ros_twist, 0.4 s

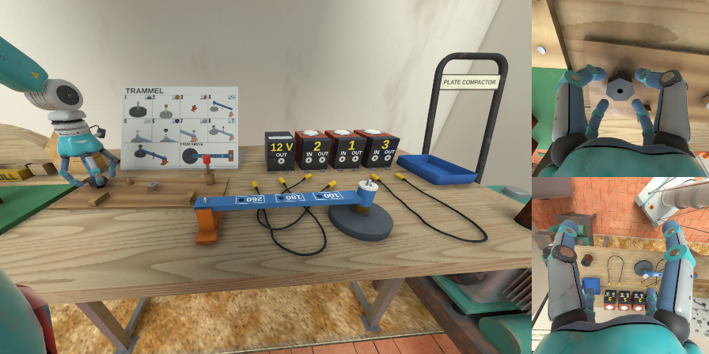R 421 -268 415, 0 0 -100, 0 100 0, 126, tips 0 -73 123, 72 0 123, 0 72 123, -72 0 123. L 227 706 39, -1 -1 -100, 100 -3 -1, 56, tips 0 34 123, 34 0 123, 0 -35 123, -34 0 123. Base. Head 36 28. Camera 150 54 278, 71 52 -47, 59 -81 0

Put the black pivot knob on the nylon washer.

right_twist: {linear: {x: 0.000, y: 0.000, z: 0.000}, angular: {x: 0.00, y: 0.00, z: 0.00}}
right_gripper: {position: 0.126}
right_thumb: {thumb_x: 0.000, thumb_y: 0.000, thumb_z: 0.000}
right_index: {index_x: 0.000, index_y: 0.000, index_z: 0.000}
right_middle: {middle_x: 0.000, middle_y: 0.000, middle_z: 0.000}
right_ring: {ring_x: 0.000, ring_y: 0.000, ring_z: 0.000}
left_twist: {linear: {x: -0.002, y: 0.000, z: -0.012}, angular: {x: 0.00, y: 0.00, z: 0.00}}
left_gripper: {position: 0.054}
left_thumb: {thumb_x: 0.000, thumb_y: -0.002, thumb_z: 0.000}
left_index: {index_x: -0.005, index_y: 0.000, index_z: 0.000}
left_middle: {middle_x: 0.000, middle_y: 0.004, middle_z: 0.000}
left_ring: {ring_x: 0.005, ring_y: 0.000, ring_z: 0.000}
cmd_vel: {linear: {x: 0.000, y: 0.000}, angular: {z: 0.000}}
head: {pan: 0.00, tilt: 0.00}
